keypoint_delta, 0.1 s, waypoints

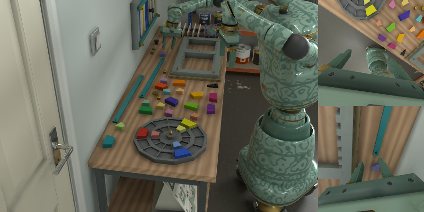R 47 892 2083, -16 99 -3, -96 -17 -21, 43. L 274 674 1447, 0 100 0, -17 0 99, 110. Base. Camera 973, 0 53 85, 100 1 0

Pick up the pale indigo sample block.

R484522533493500497491495522 L500500500
